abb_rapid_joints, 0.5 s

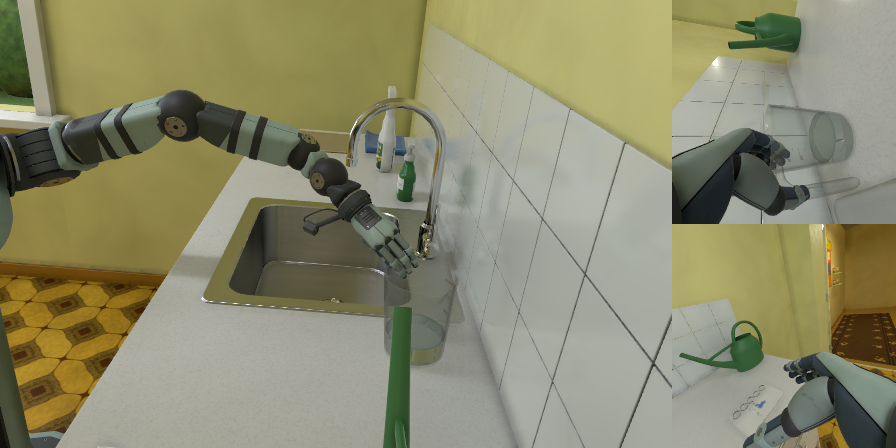R joints 149 42 79 132 65 12 60, 465 -66 1219, 45 74 -50, 85 -53 -3, 81, tips 13 -10 103, 18 89 104, 3 90 105, -11 90 102. L joints 123 33 -34 49 -37 -5 -43, 649 593 1032, 39 46 -80, -90 39 -22, 39, tips 13 -15 104, 17 -67 105, 4 -66 106, -10 -70 102. Torso joints 703. Camera 1163 -71 1487, -65 64 -42, 68 73 7
T_ROB_R: MoveAbsJ [149.1,42.2,78.7,131.5,65.2,11.9,60.1], vmax, fine, tool0;
T_ROB_R: g_MoveTo 80.6;
T_ROB_R: Set_thumb [12.5,-10.3,103.3];
T_ROB_R: Set_index [17.8,89.0,104.3];
T_ROB_R: Set_middle [3.3,89.6,105.3];
T_ROB_R: Set_ring [-10.6,89.9,102.2];
T_ROB_L: MoveAbsJ [122.8,32.9,-34.3,49.4,-37.4,-5.3,-43.0], vmax, fine, tool0;
T_ROB_L: g_MoveTo 38.9;
T_ROB_L: Set_thumb [12.7,-14.8,104.2];
T_ROB_L: Set_index [16.6,-66.9,105.2];
T_ROB_L: Set_middle [3.7,-65.7,105.7];
T_ROB_L: Set_ring [-10.3,-70.2,102.1];
Set_torso [702.6];

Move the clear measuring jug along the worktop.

T_ROB_R: MoveAbsJ [149.4,42.4,78.8,131.9,65.3,11.7,60.3], vmax, fine, tool0;
T_ROB_L: MoveAbsJ [134.3,28.8,-41.7,62.8,-38.2,-3.3,-45.6], vmax, fine, tool0;
T_ROB_L: g_MoveTo 0.0;
T_ROB_L: Set_thumb [16.6,-52.7,91.0];
T_ROB_L: Set_index [17.1,-46.7,100.8];
T_ROB_L: Set_middle [4.0,-42.9,100.5];
T_ROB_L: Set_ring [-10.3,-60.3,101.5];
